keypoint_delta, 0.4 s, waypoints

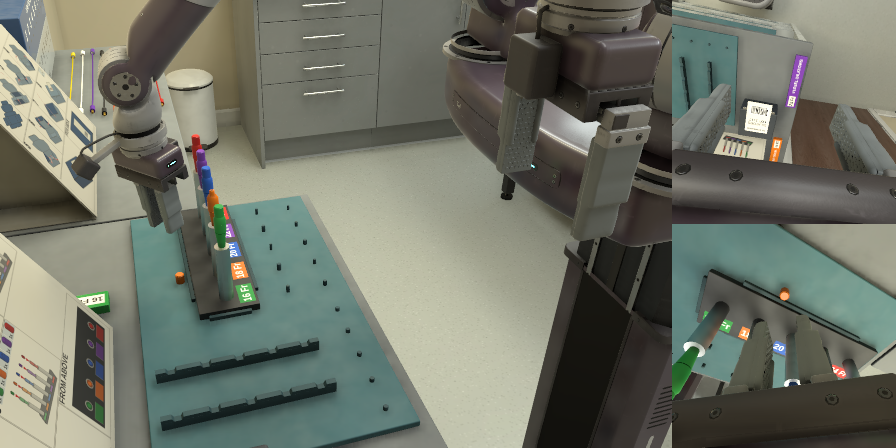R -246 513 817, 9 99 5, -83 5 56, 25. L 165 237 430, 0 100 -1, 30 -1 -95, 94. Base. Camera 644, 1 54 84, 100 -1 0

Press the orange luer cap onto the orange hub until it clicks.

R498548498493502492519498517 L500500500 B500500500
